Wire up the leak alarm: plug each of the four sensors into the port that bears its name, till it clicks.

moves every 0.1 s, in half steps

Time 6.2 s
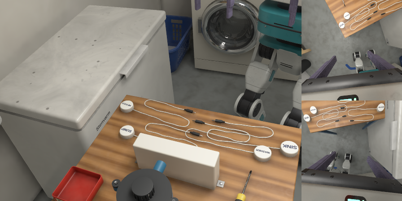C541 R537642524500600500427500568128e521588596 L605638466500600500426500568128e679584463

hold
B504500504
B515500514
B530501528
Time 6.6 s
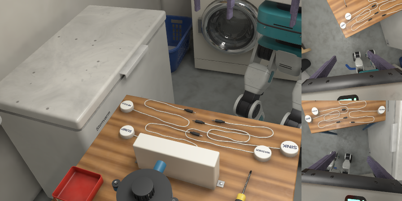C541 R536642519500600500425500566128e519588592 L606637463500600500424500566128e679584462

B544502541
R498502493 L499504494 B553502550
B558502554
R501500499 B559503555
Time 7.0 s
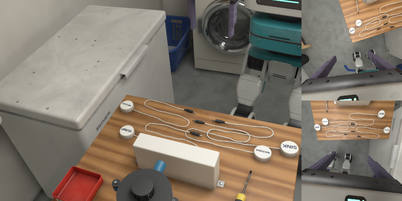C541 R531642485500600500416500554128e504588559 L608638441500600500415500553128e681584453

B556503552
B548502545
B537501535
B523501522
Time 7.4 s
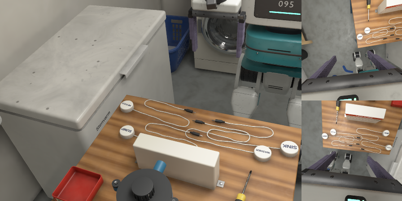C541 R530642457500600500409500543128e494588523 L613638423500600501409500542128e684584443

R501498504 B508501509
R499498506
hold
L498498501
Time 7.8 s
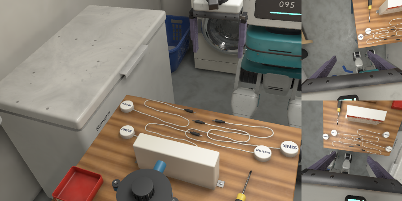C541 R531642457500600500409500542128e493588520 L614638423500600500409500542128e685584442

R500502497
hold
L500500500
hold
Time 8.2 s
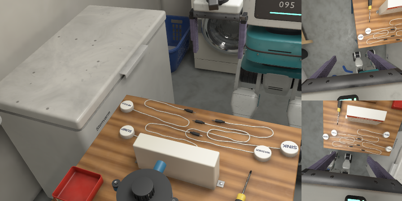C541 R531642456500600500409500542128e493588520 L613638422500600500409500542128e684584443

hold
hold
E497503
E482520
E461544
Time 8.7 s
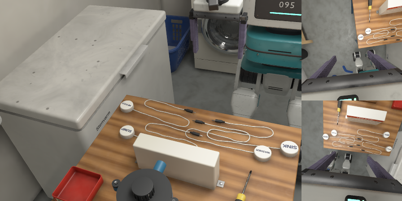C541 R531642456500600500409500542128e493588520 L613638422500600500409500542128e684584442

E445562
E448559
hold
hold
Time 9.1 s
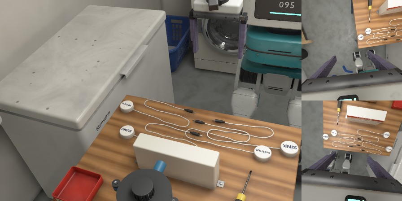C541 R531642456500600500409500542128e493588520 L613638422500600500409500542128e684584442

hold
hold
hold
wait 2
R496512499500510500460
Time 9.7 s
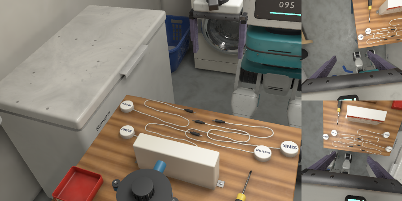C541 R531642456500600500409500542128e493588520 L613638422500600500409500542128e684584442

R493526496500520500460
R487544494501530498460
R482558493501536498460
R481566492501538498460
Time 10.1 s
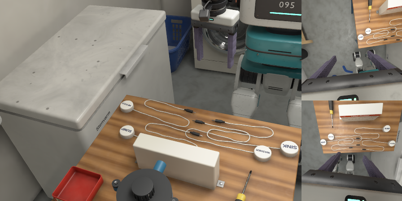C541 R528651455501600501420500560088e491591520 L613638422500600500409500542128e684584442

R479566490501538498460e490516499
R478566492501538498460e490514499
R478566492500538500460e488518498
R478566492500538500472e488520495
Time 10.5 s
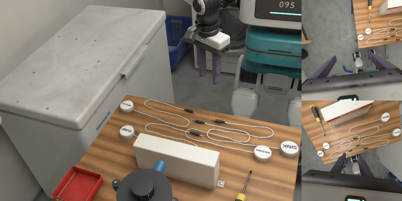C541 R524666453502600501440500580048e489595519 L613638422500600500409500542128e684584442

R479566490501536498500e490522494
R479566490501536498500e491520495
R478566492500538497500
R480564493498538499500
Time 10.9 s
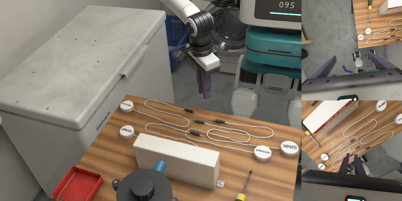C541 R519680451504600502465500594020e487600518 L613638422500600500409500542128e684584442

R481566492500538500500
R479566490500538500500
R479566490498538499500
R480566493500538497500e485540496
